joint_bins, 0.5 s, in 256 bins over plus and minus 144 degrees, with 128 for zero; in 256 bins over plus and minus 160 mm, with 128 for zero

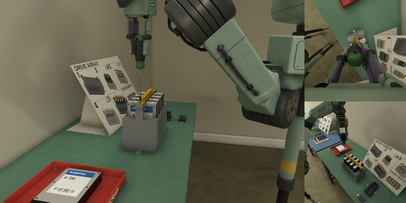R joints -55 124 56 97 48 111 -128, 593 -61 339, 1 -3 -100, 91 -42 2, 31. Torso joints 608. Base. Camera 406 682 385, 19 -95 -27, -98 -20 1

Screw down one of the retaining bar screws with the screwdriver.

132 122 125 129 132 132 134 2 128 128 128 128
